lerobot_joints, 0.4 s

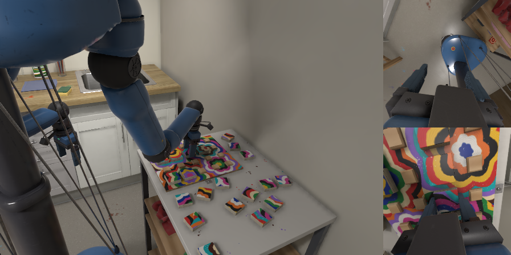R joints -9 20 80 3 -104 -140, 535 -129 878, -7 4 -100, 50 87 0, 53. L joints 7 -49 143 0 -94 -7, 147 224 906, 0 0 -100, 0 -100 0, 94. Torso joints 746. Base. Camera -293 -671 1571, 73 47 -49, 56 -83 5
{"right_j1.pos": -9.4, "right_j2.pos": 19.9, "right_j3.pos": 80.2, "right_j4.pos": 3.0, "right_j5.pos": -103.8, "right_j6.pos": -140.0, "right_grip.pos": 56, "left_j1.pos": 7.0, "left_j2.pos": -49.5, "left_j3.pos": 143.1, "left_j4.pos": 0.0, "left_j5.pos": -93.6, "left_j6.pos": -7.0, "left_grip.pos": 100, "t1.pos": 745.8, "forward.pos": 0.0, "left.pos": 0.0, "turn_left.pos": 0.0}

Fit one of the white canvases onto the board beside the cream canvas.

{"right_j1.pos": -9.4, "right_j2.pos": 19.7, "right_j3.pos": 80.1, "right_j4.pos": 3.1, "right_j5.pos": -103.5, "right_j6.pos": -140.2, "right_grip.pos": 72, "left_j1.pos": 6.9, "left_j2.pos": -49.5, "left_j3.pos": 143.1, "left_j4.pos": 0.0, "left_j5.pos": -93.6, "left_j6.pos": -6.9, "left_grip.pos": 100, "t1.pos": 745.7, "forward.pos": -0.1, "left.pos": 0.1, "turn_left.pos": 0.0}
